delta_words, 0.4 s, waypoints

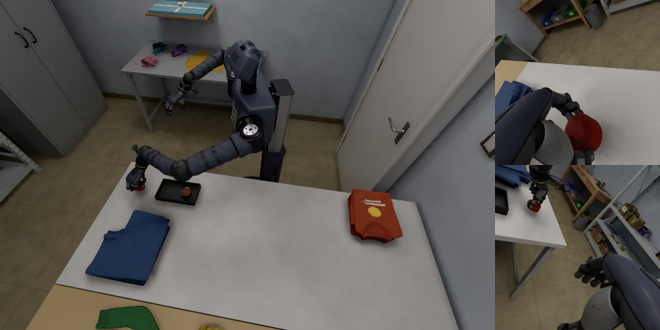R -431 916 1156, -13 98 -11, -75 -18 -64, 71, tips 15 4 124, 21 89 125, 4 90 125, -13 90 121, -26 88 109. L -585 1057 707, 0 100 0, 72 0 70, 48, tips 15 -16 124, 24 -79 125, 6 -79 125, -9 -41 57, -21 -40 52. Base. Camera 1908, 1 78 63, 100 -2 0

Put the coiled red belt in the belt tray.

R right 0 open 1t500500500i500500500m500500500r500500500l499504499 L right 35 up 32 near 2 cw 7 close 14t501480496i499511498m500511497r499498499l500498498 B500500500
